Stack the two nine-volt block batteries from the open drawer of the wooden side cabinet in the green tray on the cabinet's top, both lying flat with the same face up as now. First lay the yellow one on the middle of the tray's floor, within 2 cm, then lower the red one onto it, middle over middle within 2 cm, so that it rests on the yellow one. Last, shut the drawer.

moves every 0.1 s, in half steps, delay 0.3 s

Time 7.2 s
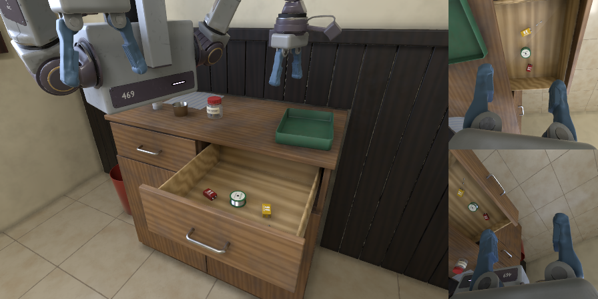C528 R463515334500600500429500430072e417464371 L535535397500600501425501434072e516469454

L487644487507552501500
L487644487506552503495
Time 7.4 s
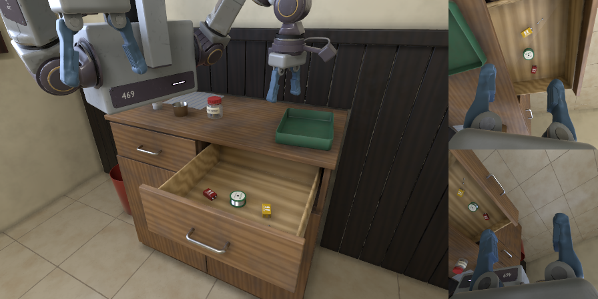C528 R463515334500600500429500430072e417464371 L534545396500600503418502443063e519472451

L489642489506550503500
L490642490506548503496
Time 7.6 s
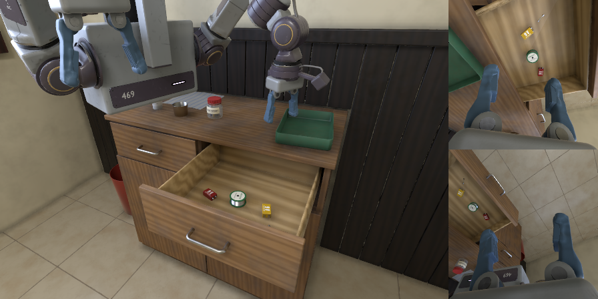C528 R463515334500600500429500430072e417464371 L533558395500600506410503456057e522477446

L490640493506544503500
L491638494503540503500e504594445
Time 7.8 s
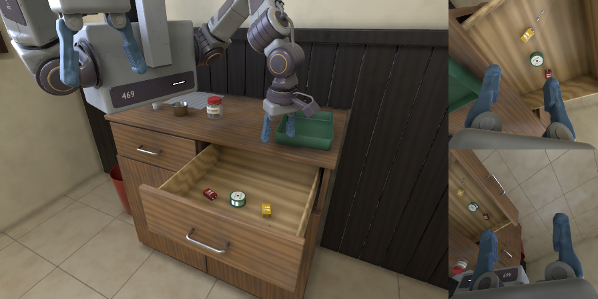C528 R463515334500600500429500430072e417464371 L532570394501600508404503471053e523482440

L493628499503534503500e503592455
L497618503501528501500e501588465
